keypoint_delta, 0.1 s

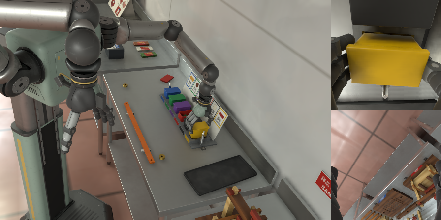R -141 552 647, 0 100 0, 50 0 87, 126, tips 0 -75 145, 23 74 147, 0 74 147, -23 74 147. L 282 1022 1306, 0 100 -1, 94 1 34, 82, tips 0 52 145, 23 -47 147, 0 -47 147, -23 -47 147. Base. Camera 1101, 6 58 81, 99 -11 0

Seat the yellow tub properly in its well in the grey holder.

R500500500i500500500m500500500r500500500 L500505499487500496515501506t500488500i500508500m500510500r500508500 B500500500
